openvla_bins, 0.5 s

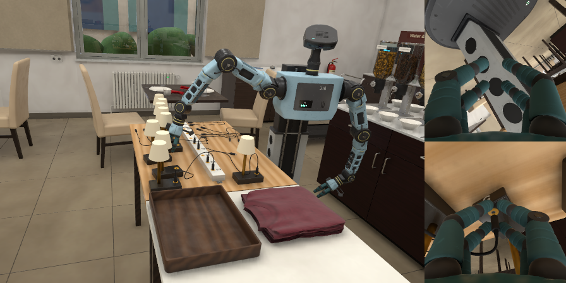R -215 34 1552, -33 91 24, -1 25 -97, 4, tips 18 -10 131, 19 10 131, -19 11 132, -19 -12 132. L 674 332 1946, -81 55 20, -39 -26 -88, 17, tips 19 17 131, 19 -17 131, -19 -16 131, -19 17 131. Base. Camera 1465, 7 -93 -36

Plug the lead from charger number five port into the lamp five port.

128 131 129 128 128 128 7 128 128 128 128 128 128 128 126 126 128 130 127 128 128 128 128 128 128 40 128 128 128 128 128 128 128 128 128 128 128 128 128 128 128
